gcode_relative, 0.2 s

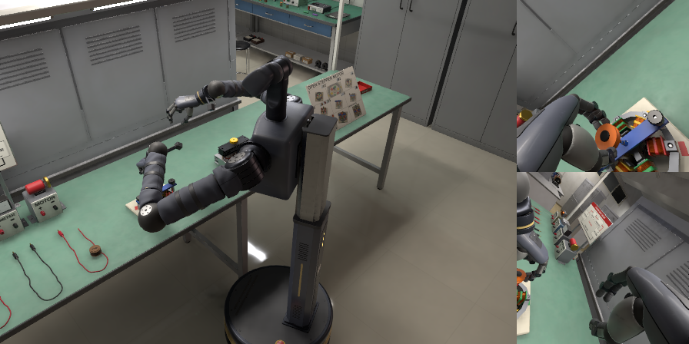R 531 -99 1118, 41 9 -91, 76 51 39, 34, tips 15 23 124, 24 71 125, 6 72 125, -10 40 66, -22 39 60. L 548 93 942, 2 -1 -100, -90 44 -2, 33, tips 15 -22 124, 23 -70 125, 6 -71 125, -10 -43 56, -22 -41 51. Base. Camera -389 1216 1997, 31 -75 -59, -92 -39 1

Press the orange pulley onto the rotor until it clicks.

T1 G91 G1 X-2.6 Y-25.0 Z37.6 A0.7 B-0.3 C-4.0 S33.8
T2 G91 G1 X-0.2 Y-0.6 Z-9.5 A0.1 B0.5 C0.3 S18.3
